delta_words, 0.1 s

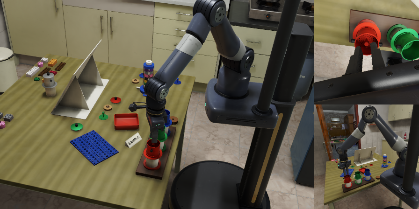R 33 871 1038, 0 100 0, -22 0 98, 19. Base. Camera 1813, 3 57 82, 100 -5 0

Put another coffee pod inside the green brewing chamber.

R left 2 up 4 away 3 open 37 B500500500
